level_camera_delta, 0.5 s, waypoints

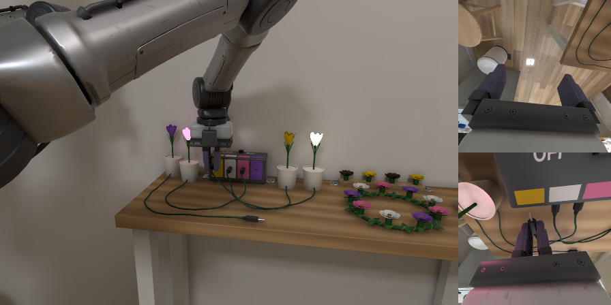R -41 246 747, 0 100 0, 100 0 -10, 11. L -357 100 704, 0 100 0, 98 0 -18, 94. Base. Camera 310, 0 28 96, 100 0 0

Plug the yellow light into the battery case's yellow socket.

R502514506501510501489 L500500500 B500500500
